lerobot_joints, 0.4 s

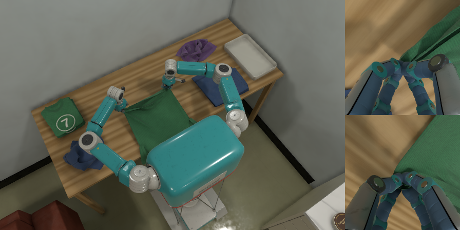R joints 77 43 -62 87 80 -90 -32, 536 -165 899, 10 5 -99, 1 100 5, 1, tips 0 -5 123, 5 0 124, 0 9 116, -10 0 123. L joints 78 42 -63 85 -100 89 -33, 544 156 899, 11 -5 -99, -1 -100 5, 0, tips 0 5 115, 2 0 121, 0 -6 125, -10 0 124. Torso joints 388. Base. Camera -310 327 2351, 40 -25 -88, -53 -85 0
{"right_j1.pos": 76.7, "right_j2.pos": 43.3, "right_j3.pos": -61.9, "right_j4.pos": 87.1, "right_j5.pos": 80.1, "right_j6.pos": -89.5, "right_j7.pos": -31.9, "right_grip.pos": 1, "right_thumb_x.pos": 0.0, "right_thumb_y.pos": -5.1, "right_thumb_z.pos": 123.3, "right_index_x.pos": 5.4, "right_index_y.pos": 0.0, "right_index_z.pos": 124.3, "right_middle_x.pos": 0.0, "right_middle_y.pos": 9.1, "right_middle_z.pos": 115.6, "right_ring_x.pos": -10.0, "right_ring_y.pos": 0.0, "right_ring_z.pos": 123.2, "left_j1.pos": 78.0, "left_j2.pos": 41.5, "left_j3.pos": -63.0, "left_j4.pos": 84.5, "left_j5.pos": -99.8, "left_j6.pos": 88.9, "left_j7.pos": -33.5, "left_grip.pos": 0, "left_thumb_x.pos": 0.0, "left_thumb_y.pos": 5.1, "left_thumb_z.pos": 115.0, "left_index_x.pos": 1.5, "left_index_y.pos": 0.0, "left_index_z.pos": 120.7, "left_middle_x.pos": 0.0, "left_middle_y.pos": -6.2, "left_middle_z.pos": 124.8, "left_ring_x.pos": -9.6, "left_ring_y.pos": 0.0, "left_ring_z.pos": 124.5, "t1.pos": 388.0, "forward.pos": 0.0, "left.pos": 0.0, "turn_left.pos": 0.0}

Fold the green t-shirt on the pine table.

{"right_j1.pos": 76.7, "right_j2.pos": 43.6, "right_j3.pos": -61.8, "right_j4.pos": 88.1, "right_j5.pos": 80.2, "right_j6.pos": -89.7, "right_j7.pos": -31.2, "right_grip.pos": 0, "right_thumb_x.pos": 0.0, "right_thumb_y.pos": 28.3, "right_thumb_z.pos": 92.1, "right_index_x.pos": -36.4, "right_index_y.pos": 0.0, "right_index_z.pos": 71.9, "right_middle_x.pos": 0.0, "right_middle_y.pos": -16.1, "right_middle_z.pos": 94.0, "right_ring_x.pos": 33.6, "right_ring_y.pos": 0.0, "right_ring_z.pos": 76.1, "left_j1.pos": 77.9, "left_j2.pos": 42.0, "left_j3.pos": -62.8, "left_j4.pos": 85.6, "left_j5.pos": -99.6, "left_j6.pos": 89.1, "left_j7.pos": -32.9, "left_grip.pos": 0, "left_thumb_x.pos": 0.0, "left_thumb_y.pos": -9.4, "left_thumb_z.pos": 103.4, "left_index_x.pos": -34.5, "left_index_y.pos": 0.0, "left_index_z.pos": 78.2, "left_middle_x.pos": 0.0, "left_middle_y.pos": 37.6, "left_middle_z.pos": 71.8, "left_ring_x.pos": 36.2, "left_ring_y.pos": 0.0, "left_ring_z.pos": 72.7, "t1.pos": 388.0, "forward.pos": 67.0, "left.pos": 0.6, "turn_left.pos": -1.2}
